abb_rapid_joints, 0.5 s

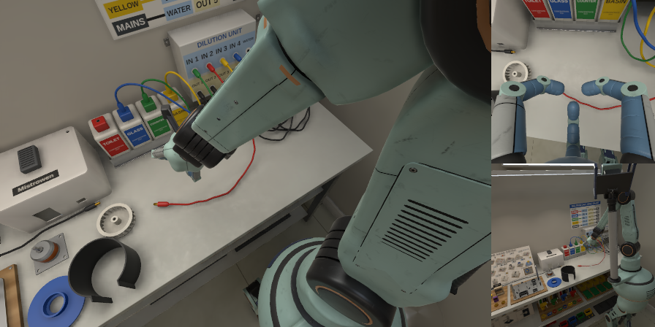R joints -22 -1 142 81 -6 54, 392 140 202, 55 14 -82, -31 -88 -36, 27, tips 0 -22 133, 18 11 133, -19 11 132. Torso joints 307. Base. Head -32 58. Camera 28 174 695, 45 -28 -85, -53 -85 0
MoveAbsJ [-22.3,-0.9,142.4,80.7,-6.5,53.9], vmax, fine, tool0;
g_MoveTo 27.5;
Set_thumb [0.0,-22.0,133.0];
Set_index [18.3,11.1,132.6];
Set_middle [-18.7,11.3,132.4];
Set_torso [307.1];
Set_base [0.0,0.0,0.0];
Set_head [-31.9,57.9];

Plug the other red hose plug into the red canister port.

MoveAbsJ [-17.9,13.4,139.3,109.4,15.3,25.8], vmax, fine, tool0;
g_MoveTo 27.6;
Set_index [18.4,11.4,132.3];
Set_middle [-18.6,11.2,132.3];
Set_base [0.2,0.0,0.0];
